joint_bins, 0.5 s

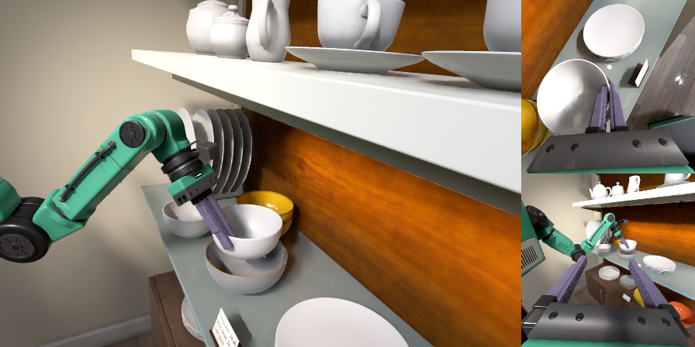R joints 14 38 -5 107 -58 78 -59, 388 -65 1173, 0 100 -7, 99 -1 -10, 80. L joints 26 23 18 106 28 -101 158, 532 412 1035, 60 -4 -80, -20 -97 -11, 4. Torso joints 806. Camera 718 -58 1351, -26 90 -34, 95 30 7

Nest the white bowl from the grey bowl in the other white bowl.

128 128 128 128 128 128 128 255 108 127 166 155 129 111 126 0 128
